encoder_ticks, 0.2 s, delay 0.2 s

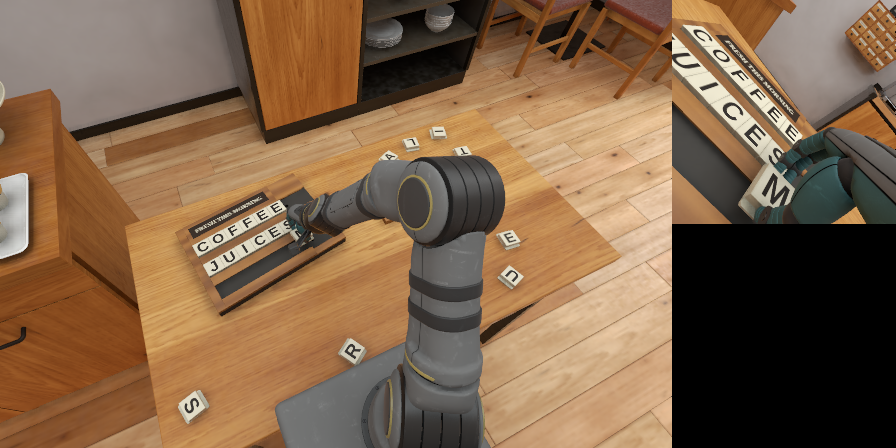R joints 30 36 29 118 33 -8 -55, 511 11 57, 0 0 -100, 99 17 0, 31, tips 13 17 104, 20 60 105, 6 60 105. Torso joints 594. Base. Camera 62 129 794, 50 -23 -84, -42 -91 0
2388,2458,2378,3396,2424,1961,1422,31,13,17,104,20,60,105,6,60,105,594,0,0,2048

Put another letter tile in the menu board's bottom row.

2486,2476,2417,3396,2359,1980,1412,16,14,34,100,19,52,104,5,51,102,594,0,0,2048
